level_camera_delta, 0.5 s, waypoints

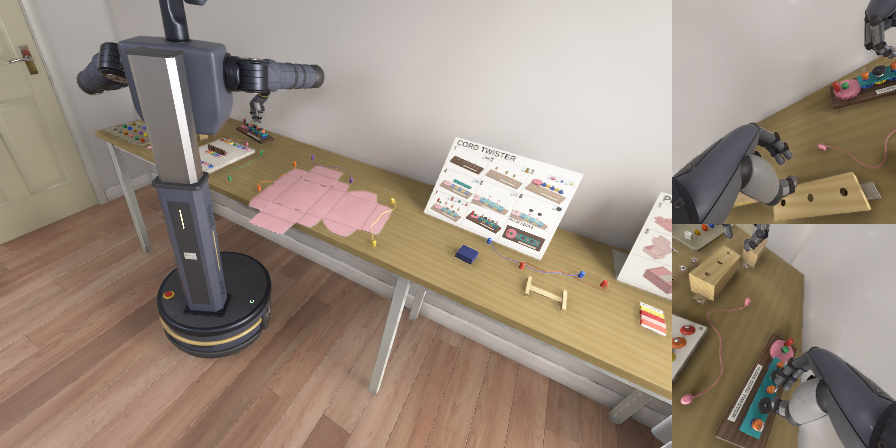R -355 626 1731, 9 99 -11, -65 14 75, 17, tips 15 31 125, 23 63 126, 6 63 125, -10 40 66, -21 39 59. L -667 590 1727, 1 100 0, -29 0 -96, 22, tips 15 -28 124, 24 -65 125, 7 -65 125, -10 -40 66, -22 -39 60. Base. Camera 723, 5 59 81, 100 -8 0

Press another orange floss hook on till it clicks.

R504513495500496500501t500500500i500501500m500500500r500500500l500500500 L500501500499500501500t500500500i500500500m500500500r500500499l500500500 B500500500
